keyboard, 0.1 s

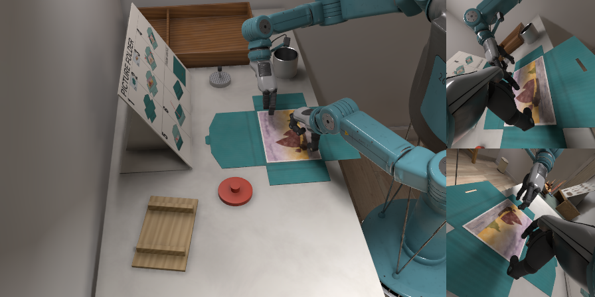R 116 892 1059, 5 100 -4, 8 -4 -100, 31, tips 16 16 111, 15 80 115, 6 44 74. L 195 889 919, -8 99 9, 49 12 -86, 32, tips 16 -15 112, 16 -79 112, 6 -44 74. Base. Camera 931, -1 71 71, 100 2 0

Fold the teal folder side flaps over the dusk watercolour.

R> d5 f2 w12 k1 j1 x4 thumb 0 0 -2 index 0 1 0 L> a2 f2 s15 e4 x3 thumb 0 1 -3 index 0 -1 -1
